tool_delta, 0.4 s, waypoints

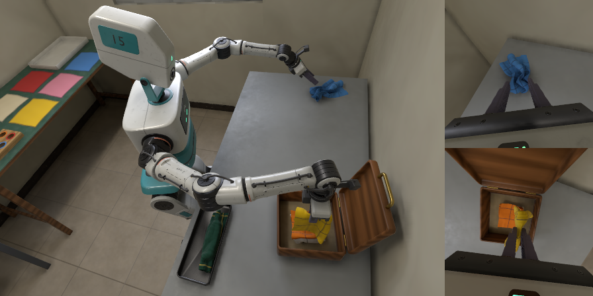R 174 848 360, 0 100 0, -14 0 -99, 12. L 352 929 1161, 64 76 11, 16 0 -99, 49. Base. Camera 1052, -11 77 62, 99 15 0

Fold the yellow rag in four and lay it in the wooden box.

R500523530496500500495 L500500500 B500500500
